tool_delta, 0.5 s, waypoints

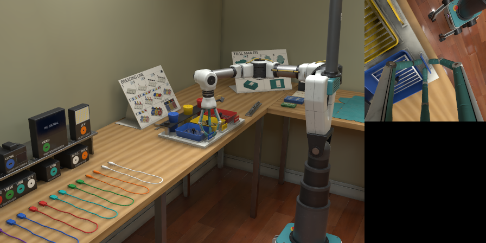R 148 892 2169, 7 100 -4, -3 -4 -100, 20, tips 0 -16 199, 15 9 199, -15 8 199. Base. Camera 1794, 0 35 93, 100 0 0

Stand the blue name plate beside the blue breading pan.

R507504454500500500514t500491500i508504500m492505500 B500500500
